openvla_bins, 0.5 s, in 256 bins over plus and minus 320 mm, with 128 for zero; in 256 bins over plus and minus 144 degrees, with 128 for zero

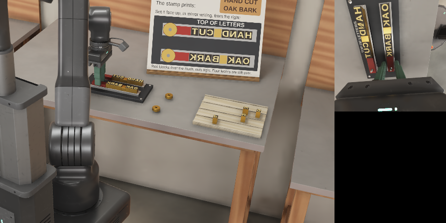R -231 -110 1913, -7 85 52, -27 48 -83, 24. Camera 1800, 7 -85 -52

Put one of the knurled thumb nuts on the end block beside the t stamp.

133 122 123 129 121 124 84
